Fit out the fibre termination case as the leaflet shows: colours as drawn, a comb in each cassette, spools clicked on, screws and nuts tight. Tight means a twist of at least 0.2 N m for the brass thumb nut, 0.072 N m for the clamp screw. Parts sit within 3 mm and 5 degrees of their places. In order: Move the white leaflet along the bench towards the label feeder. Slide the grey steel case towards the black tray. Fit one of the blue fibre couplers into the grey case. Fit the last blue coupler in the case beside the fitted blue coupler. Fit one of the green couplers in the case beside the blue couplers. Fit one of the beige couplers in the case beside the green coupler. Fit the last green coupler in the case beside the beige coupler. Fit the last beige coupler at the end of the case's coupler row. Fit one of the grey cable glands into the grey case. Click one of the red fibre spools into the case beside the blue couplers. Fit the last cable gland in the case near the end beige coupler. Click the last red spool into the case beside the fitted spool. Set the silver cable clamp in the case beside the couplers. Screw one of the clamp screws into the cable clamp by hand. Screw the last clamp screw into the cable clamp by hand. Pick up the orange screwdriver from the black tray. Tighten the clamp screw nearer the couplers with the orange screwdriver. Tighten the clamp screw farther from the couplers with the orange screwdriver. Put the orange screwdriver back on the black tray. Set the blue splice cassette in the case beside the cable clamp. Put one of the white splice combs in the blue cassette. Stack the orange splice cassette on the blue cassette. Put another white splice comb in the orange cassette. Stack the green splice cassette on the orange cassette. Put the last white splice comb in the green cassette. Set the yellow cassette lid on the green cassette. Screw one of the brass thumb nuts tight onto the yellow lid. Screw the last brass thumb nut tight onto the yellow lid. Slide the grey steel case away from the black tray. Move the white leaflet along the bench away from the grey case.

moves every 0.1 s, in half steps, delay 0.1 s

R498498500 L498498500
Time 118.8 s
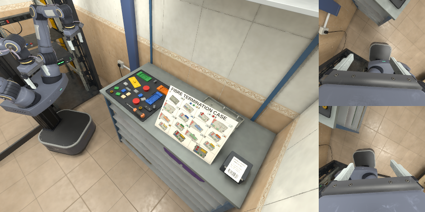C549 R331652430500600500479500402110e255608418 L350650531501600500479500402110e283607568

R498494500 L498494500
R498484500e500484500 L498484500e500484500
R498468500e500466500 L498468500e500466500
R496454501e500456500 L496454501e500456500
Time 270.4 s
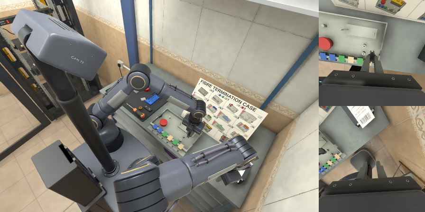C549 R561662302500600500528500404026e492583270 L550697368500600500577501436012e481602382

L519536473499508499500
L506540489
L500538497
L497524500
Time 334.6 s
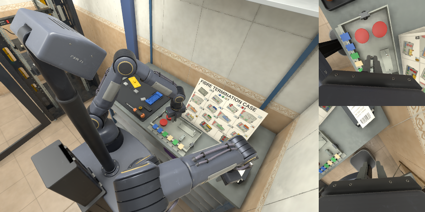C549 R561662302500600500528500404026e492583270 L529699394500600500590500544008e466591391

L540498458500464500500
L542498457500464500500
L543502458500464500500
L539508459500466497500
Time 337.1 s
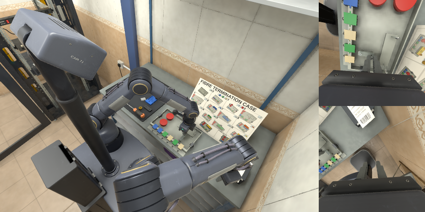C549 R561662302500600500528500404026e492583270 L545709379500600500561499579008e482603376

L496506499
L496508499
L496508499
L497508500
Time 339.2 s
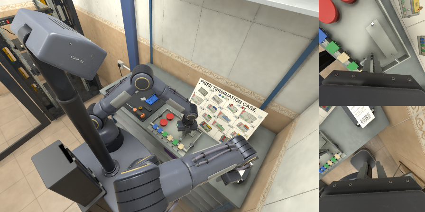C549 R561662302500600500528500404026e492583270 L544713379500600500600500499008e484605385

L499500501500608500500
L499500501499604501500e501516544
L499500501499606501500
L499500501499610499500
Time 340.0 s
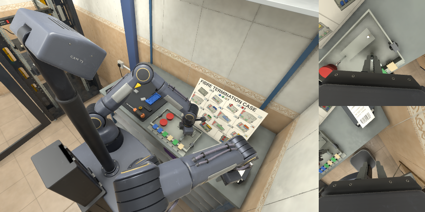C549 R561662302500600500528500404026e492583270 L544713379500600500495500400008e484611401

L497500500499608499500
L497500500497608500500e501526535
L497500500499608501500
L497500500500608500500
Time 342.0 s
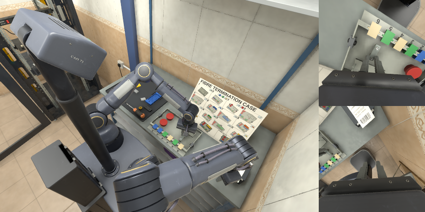C549 R561662302500600500528500404026e492583270 L544713378500600500403500526016e484622415

L499496501500392500500
L497498500501394501500
L497498500503390500500
L497498500501392499500
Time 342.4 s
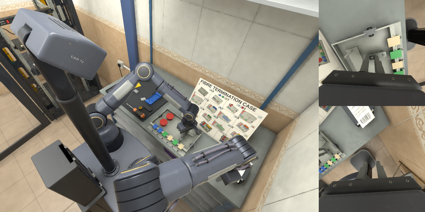C549 R561662302500600500528500404026e492583270 L544713378500600499410500457016e484617410

L499498501500392500500e500484477
L499498501500392500500
L499500501500392500500
L497498500500392500500
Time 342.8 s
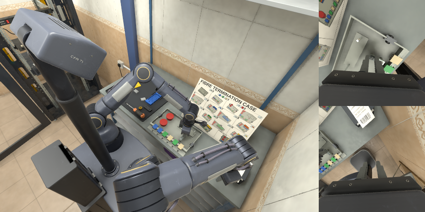C549 R561662302500600500528500404026e492583270 L545713379500600500478500402016e484612403

L497498500500392500500
L496498501503390500500
L496498501503394500500
L497498500500394500500e499490470
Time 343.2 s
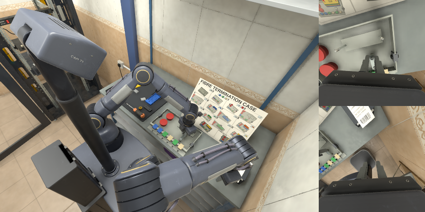C549 R561662302500600500528500404026e492583270 L545713379500600500548500412016e484608396

L497498500500392500500
L496498501500390500500
L497498500501394499500
L497500500501394499500
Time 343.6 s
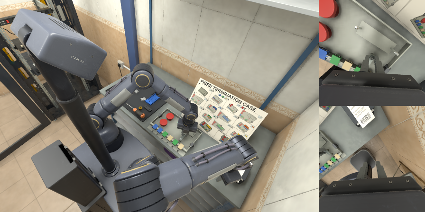C549 R561662302500600500528500404026e492583270 L544713379500600500599500484016e484606388

L496500499500392500500
L494498500500394500500
L496498499501402501500
L497498500500436500500
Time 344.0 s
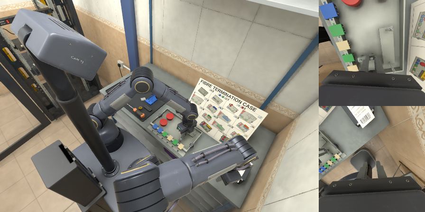C549 R561662302500600500528500404026e492583270 L544713379500600500580500560016e484605379

L497498500500478500484
hold
hold
hold
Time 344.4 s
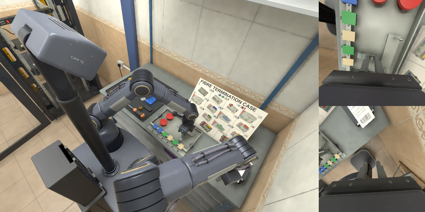C549 R561662302500600500528500404026e492583270 L544713379500600500560501580016e484605376

hold
hold
hold
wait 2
L499498501501546499500e501500524
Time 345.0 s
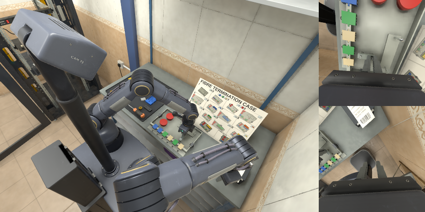C549 R561662302500600500528500404026e492583270 L544713379499600500561501579007e484605376

L499500501499590499500
L499500501499606499500
L499500501499606499500
L499500499500608500500
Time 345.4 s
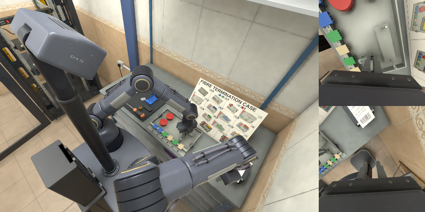C549 R561662302500600500528500404026e492583270 L544713379500600500593500538007e484605382

L499500499500606500500
L499500499499608501500
L497500500497608500500
L497500500497608500500
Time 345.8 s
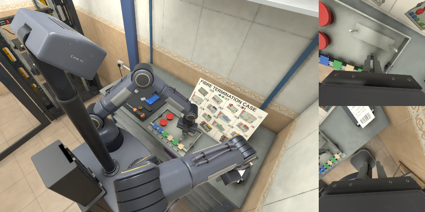C549 R561662302500600500528500404026e492583270 L545713379500600500587500450007e484606390

L497500500500606500500
L497500500500608500500e499518540
L497500500500608500500
L496500499499604501500
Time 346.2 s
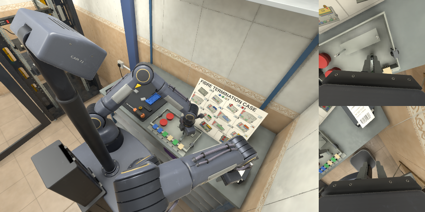C549 R561662302500600500528500404026e492583270 L545713379500600500524500403007e484610399

L496500499499606501500
L497500500497606500500
L496500501499608499500
L496500501500606500500
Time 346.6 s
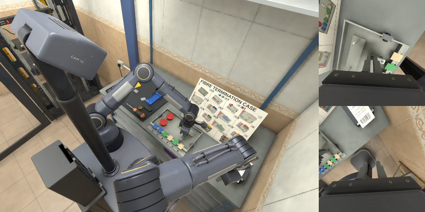C549 R561662302500600500528500404026e492583270 L545713378500600500447500415007e484614405

L496500501500606500500
L496500501500606500500e500526531
L496500501500606500500
L496500501500606500500
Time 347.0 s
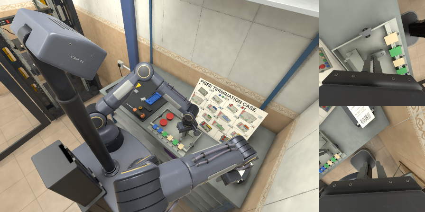C549 R561662302500600500528500404026e492583270 L544713378500600500405500470007e484618412

L496500501500610500500
L497500503500606500500
L497500503500606500500
L497500503497604500500e500528523
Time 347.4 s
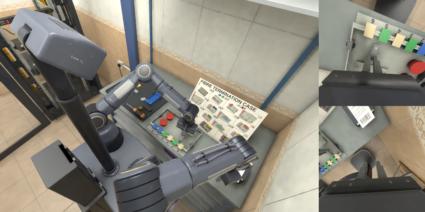C549 R561662302500600500528500404026e492583270 L544713378500600500413500549007e484623416

L497500503497600500510
L497500503500564500509
L499500501501516499500
L497500500501460499500
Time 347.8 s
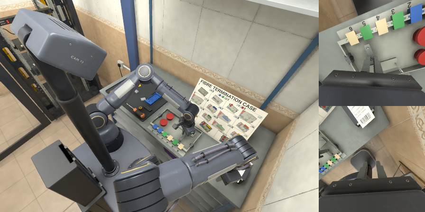C549 R561662302500600500528500404026e492583270 L544713379500600500462500592017e484627420

L497498497500416500500
L499498499500396500500e502482484
L500498500500392500500
L499498499501394499500
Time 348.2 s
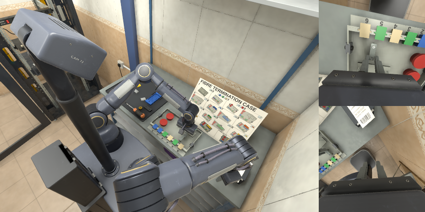C549 R561662302500600500528500404026e492583270 L544713379500600500415500553016e484624417

L499498499501392499500
L499498499500390500500e502482479
L497498500500392500500
L499498501501394501500
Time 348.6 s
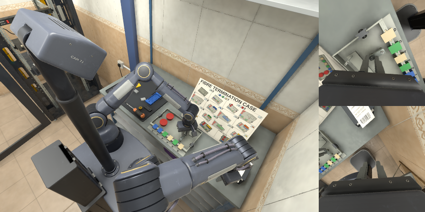C549 R561662302500600500528500404026e492583270 L544713378500600500403500476016e484619413

L500498500501390501500
L499498499500390500500
L497498500501394499500
L497498503501394499500e502484476
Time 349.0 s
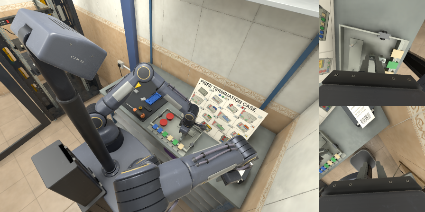C549 R561662302500600500528500404026e492583270 L545713378500600500451500413016e484615406

L499498501500392500500
L497500500500392500500
L497498500500394500500
L497498500500390500500
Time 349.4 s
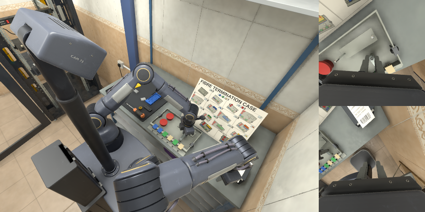C549 R561662302500600500528500404026e492583270 L545714379500600500528500404016e484611401

L497498503503392500500
L496498501501394501500
L497498500500392500500
L497498500501390499500
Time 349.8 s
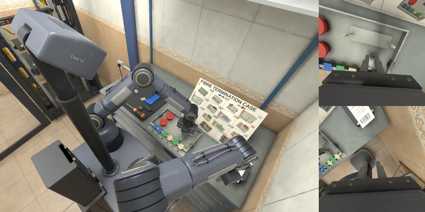C549 R561662302500600500528500404026e492583270 L544713379499600500589500454016e484607392

L497498500501392499500e499492465
L496498499500394500500
L494500500500394500500
L497500500501394499500
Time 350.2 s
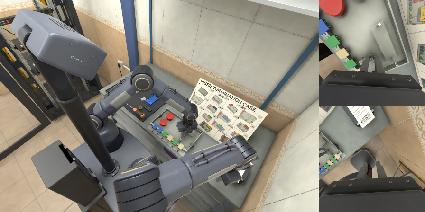C549 R561662302500600500528500404026e492583270 L544713379500600499594500533016e484605384

L497500500503398500500
L496498499500438500500
L497498500500478500484
L496498501500498500500
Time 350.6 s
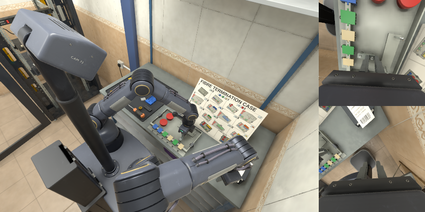C549 R561662302500600500528500404026e492583270 L544713379500600500560500580016e484605376

L497498500
L497498500500502500500
hold
hold
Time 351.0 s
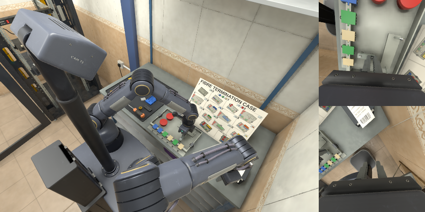C549 R561662302500600500528500404026e492583270 L544713379500600500561500579008e484605376

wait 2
L497500500500546500500
L499500501500590500500
L499500501499606499500
L499500501497608500500e499506551
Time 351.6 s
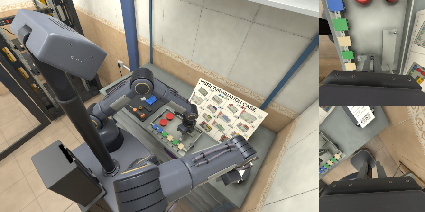C549 R561662302500600500528500404026e492583270 L544713379500600500583500556007e484605379

L499500501499606501500
L499500501500608500500
L500500500499606499500
L500500500499608499500
